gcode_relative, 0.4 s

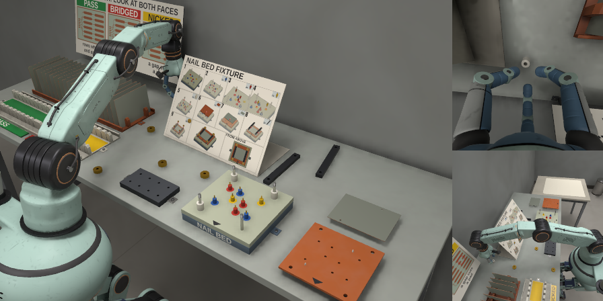R 631 172 82, 0 -8 -100, 46 89 -7, 31, tips 0 -24 146, 20 12 147, -20 12 146. Base. Camera -471 -911 853, 65 51 -56, 60 -80 -4

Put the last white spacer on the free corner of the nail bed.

G91 G1 X0.8 Y-7.8 Z-31.8 A0.0 B0.0 C0.0 S31.3
